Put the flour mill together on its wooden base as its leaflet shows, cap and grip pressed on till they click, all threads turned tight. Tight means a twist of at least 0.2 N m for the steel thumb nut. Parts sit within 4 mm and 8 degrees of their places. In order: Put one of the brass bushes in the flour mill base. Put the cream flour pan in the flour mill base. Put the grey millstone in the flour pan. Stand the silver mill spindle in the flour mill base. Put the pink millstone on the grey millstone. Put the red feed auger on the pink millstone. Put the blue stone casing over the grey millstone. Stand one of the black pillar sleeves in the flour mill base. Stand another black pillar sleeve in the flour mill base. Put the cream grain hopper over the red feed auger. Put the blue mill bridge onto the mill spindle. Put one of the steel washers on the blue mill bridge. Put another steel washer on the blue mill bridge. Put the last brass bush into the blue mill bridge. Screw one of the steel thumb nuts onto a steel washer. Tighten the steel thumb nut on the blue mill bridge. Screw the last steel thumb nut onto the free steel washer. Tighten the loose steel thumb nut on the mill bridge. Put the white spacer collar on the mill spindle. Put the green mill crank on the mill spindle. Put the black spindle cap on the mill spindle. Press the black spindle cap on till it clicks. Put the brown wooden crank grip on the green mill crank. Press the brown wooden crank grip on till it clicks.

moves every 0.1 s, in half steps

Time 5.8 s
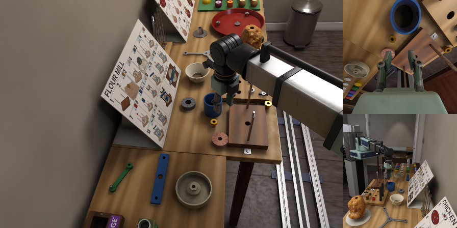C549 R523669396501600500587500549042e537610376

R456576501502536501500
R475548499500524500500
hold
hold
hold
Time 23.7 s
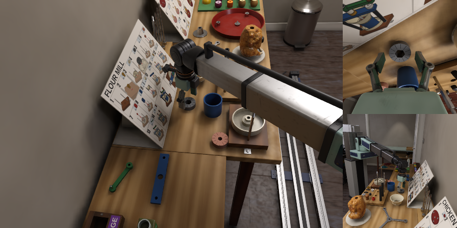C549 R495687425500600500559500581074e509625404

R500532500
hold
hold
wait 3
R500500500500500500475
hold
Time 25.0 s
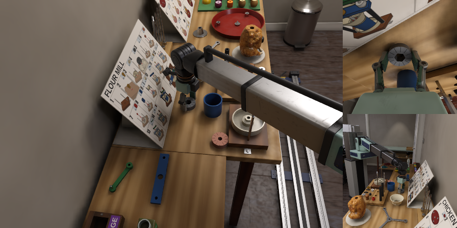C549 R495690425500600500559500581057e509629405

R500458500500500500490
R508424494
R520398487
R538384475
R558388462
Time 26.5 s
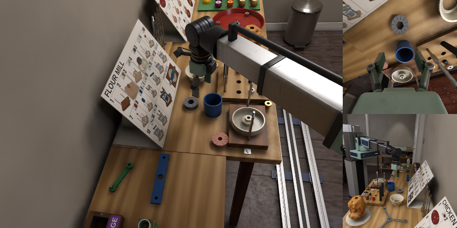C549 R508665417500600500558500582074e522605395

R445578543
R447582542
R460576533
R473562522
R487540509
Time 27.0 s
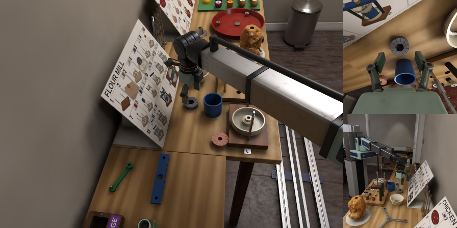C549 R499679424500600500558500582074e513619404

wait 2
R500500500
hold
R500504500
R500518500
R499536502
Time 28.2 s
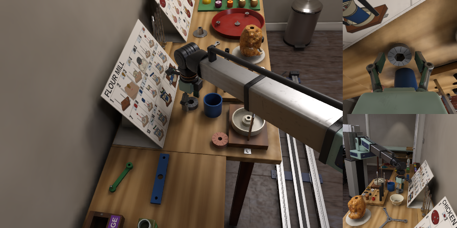C549 R498690425500600500558500582074e512629404

hold
R500500500500500500475
hold
hold
hold
hold
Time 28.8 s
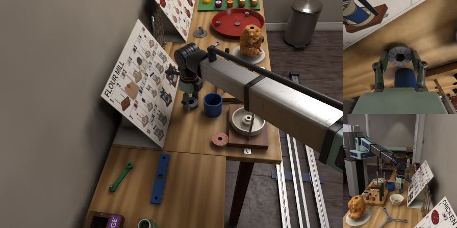C549 R498690425500600500558500582057e512629404

hold
R500496500
R500474500
R502446499
R510412492
R520390487500498500500
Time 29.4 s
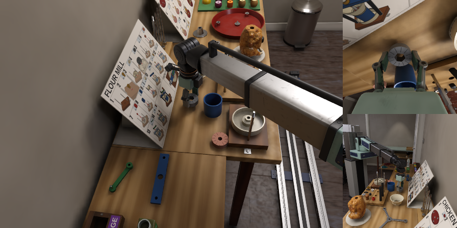C549 R499683424500600500558500582057e513623404

R533380478
R544382468
R557390459500498500500
R567396452
R577408446500496500500
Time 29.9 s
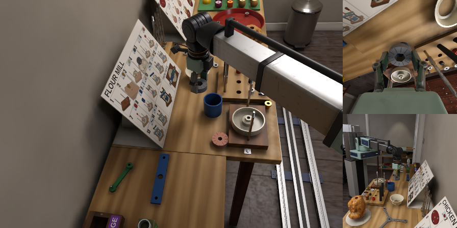C549 R508659418500600500557500582057e522601397

R585418440
R592434436498496499500
R597450431
R602476428498496499500
R605500427
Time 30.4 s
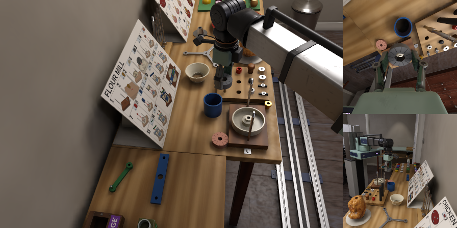C549 R525646406499600500555500584057e541590383

R597534433501496498500
R587564441
R565594453
R546610467500498500500
R528612481
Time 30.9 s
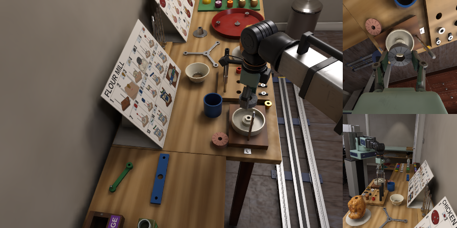C549 R544657393500600500553500585057e556602370

R515600490
R505566495
R502532499
hold
R500500500
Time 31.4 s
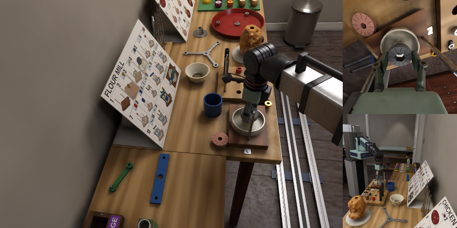C549 R547673391500600500553500585057e558613369

hold
R500500500
R500506500
R499512502
R499516502
R500516500
R500518500
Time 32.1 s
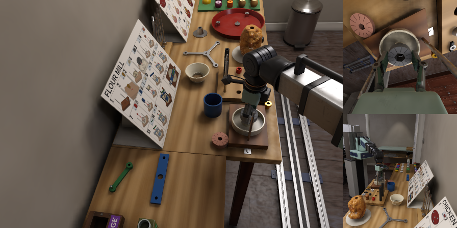C549 R547675391500600500553500585057e558615369

R500520500
hold
hold
R500500500
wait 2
R500500500500500500513
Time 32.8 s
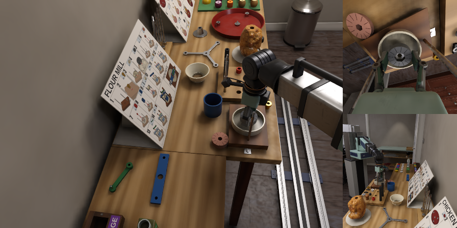C549 R547678391500600500553500585057e558617369

hold
hold
hold
R500488500
R500466500
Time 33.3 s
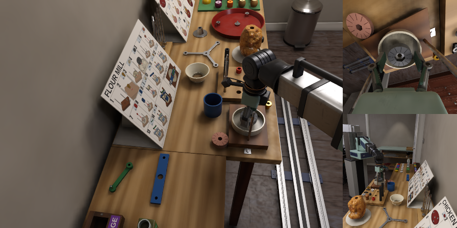C549 R547678391500600500553500585070e558617369

R500434500
R501406498
R499386502500498500500
R498376506500496500500
R491380525500490500500
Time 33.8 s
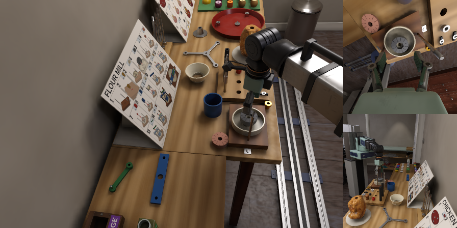C549 R546658391500600500552500585070e558601369

R484392550500486500500
R475408578500480500500
R469424597498478499500
R466436609498476499500
R465446615500476500500
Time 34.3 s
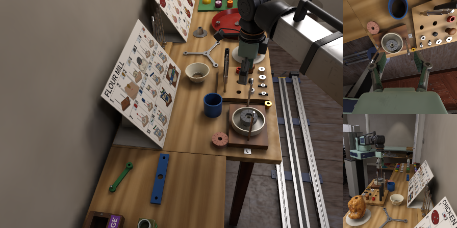C549 R542639407500600500540501592070e552584384

R464458617500476500500
R464468617500474500500
R467484607500476500500
R472502588502478501500
R482512557502482501500
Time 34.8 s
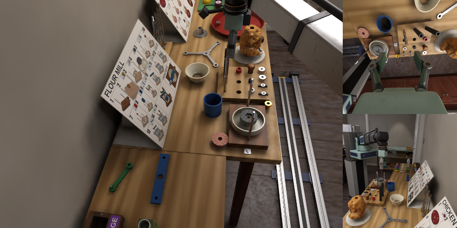C549 R535632428500600499524501597070e545578408

R492512529
hold
R499500502
hold
hold
R500516500500500500460
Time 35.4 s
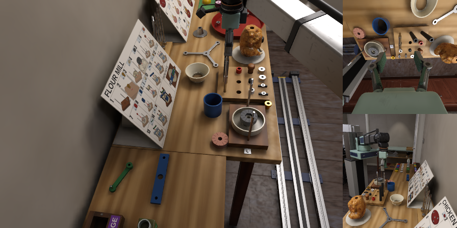C549 R533634434500600500518500598070e544580411

R499530502500498500460
R499544502500498500460
R499546502
R500544500
R500538500
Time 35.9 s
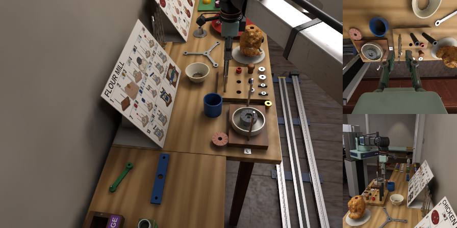C549 R533642434500600500517500598028e544587411

R500526500
hold
hold
hold
R500500500500500500472
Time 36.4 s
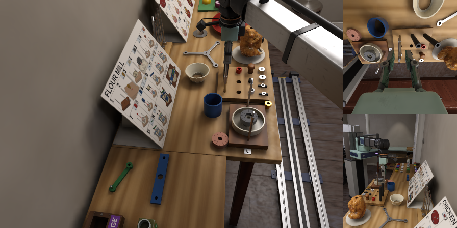C549 R533645434500600500517500598028e544590411

hold
hold
hold
R500496500
R500476500
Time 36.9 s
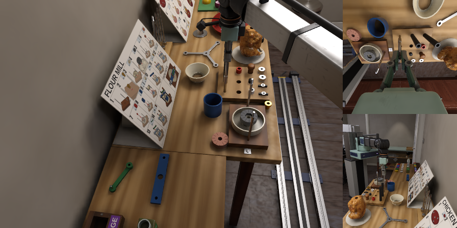C549 R533645434500600500517500598007e544590411

R501452496
R506432477
R513424454
R523428421
R532440397501500498500
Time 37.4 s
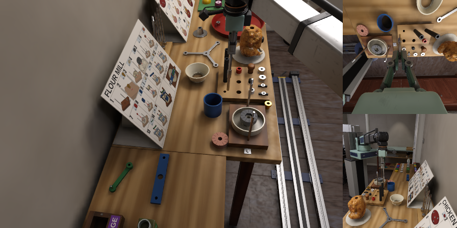C549 R536631426500600500517500598007e545579405

R537452379
R539462374
R539472372
R538482376
R533500393498502499500
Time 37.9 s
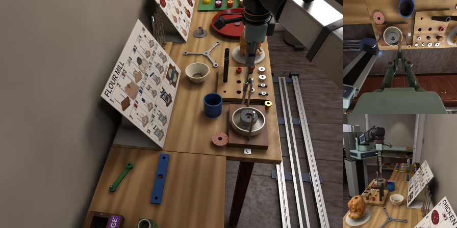C549 R544625399501600500517499598007e553572379

R526514420
R515516454
hold
hold
hold
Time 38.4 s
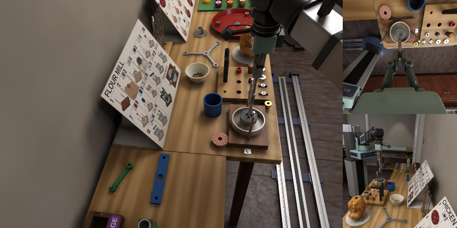C549 R546627391501600500518500598007e557574369

R500512500
R500524500
R500528500
R499524502
R502518501
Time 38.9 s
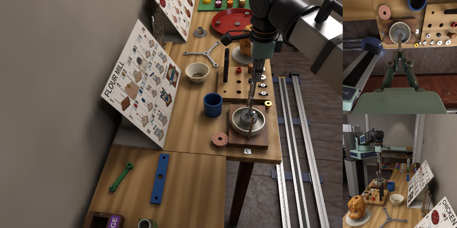C549 R546631391501600500518500598007e557578369

R502516501501500502500
hold
hold
hold
hold
R500512500
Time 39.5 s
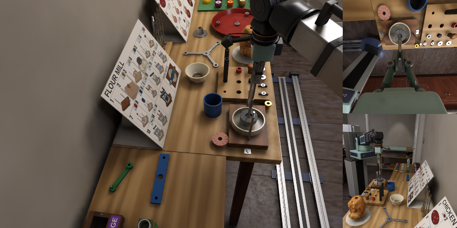C549 R547633391500600500518500598007e558580369

R501522498
R501526498
R500520500
R500516500
R500514500
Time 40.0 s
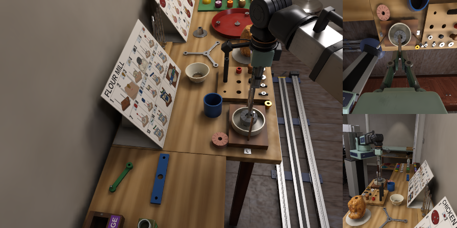C549 R547638391500600500518500598007e558583368

R500510500
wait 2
R500500500
hold
R500502500
R500512500
R500524500
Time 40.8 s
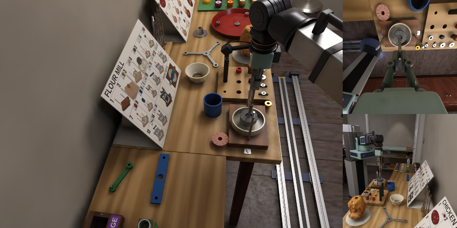C549 R547639391500600500518500598007e558585368

R500534500
R500534500
R500524500
R500512500
hold
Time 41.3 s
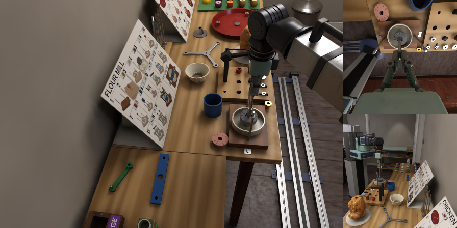C549 R547645391500600500518500598007e558590368

hold
R500502500500500500540
R500502500500500500540
R500502500500500500540
R500500500500500500540
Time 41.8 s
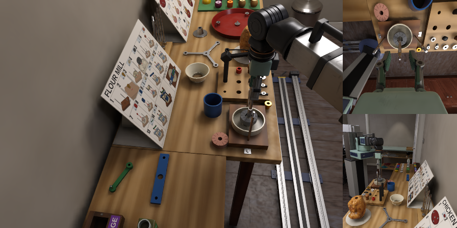C549 R547645391500600500518500598047e558590368

R500500500500500500527
hold
hold
hold
R500488500
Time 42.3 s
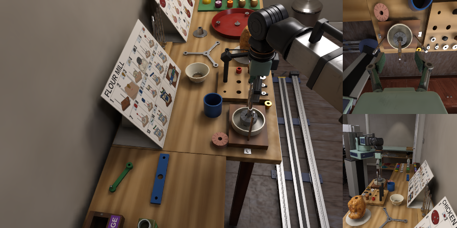C549 R547645391500600500518500598074e558590368

R500466500
R489460493500496494500
R467474483496488482500
R441508472495482472500
R424542467496480468500
